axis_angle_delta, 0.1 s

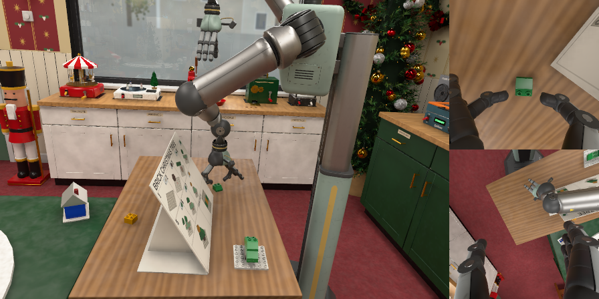R 410 -39 526, 0 0 -100, 0 100 0, 126, tips 0 -75 145, 23 74 147, 0 74 147, -23 74 147. L 327 64 34, -1 0 -100, 72 69 0, 48, tips 0 34 129, 23 -103 129, 0 -32 130, -23 -100 131. Base. Camera 64 1168 621, 20 -91 -36, -97 -24 6

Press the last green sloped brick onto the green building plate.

right position: 0.0 0.0 0.0
left position: 0.0 0.0 -1.0; rotation: 0.45 -0.48 0.75 0.7; gripper: 4.8; thumb: 0.0 0.1 0.0; index: 0.0 0.0 0.0; middle: 0.0 -0.1 -0.1; ring: 0.0 -0.3 -0.3
base: 0.0 0.0 0.0
